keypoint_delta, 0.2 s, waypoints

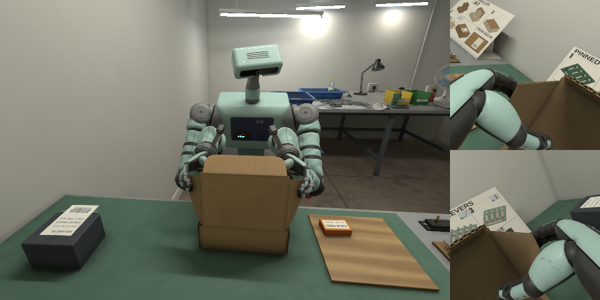R -57 289 492, 42 30 -86, -89 0 -45, 61, tips 13 3 105, 18 76 105, 3 77 105. L 143 290 470, -61 30 -74, -77 0 64, 61, tips 13 -3 105, 17 -77 105, 3 -77 106. Base. Camera 449, -1 38 92, 100 1 0

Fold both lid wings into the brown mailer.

R500491496522519539545520518t500501500i500496501m500498500 L499491495487519546458520530t500500500i500505501m501503499 B500500500
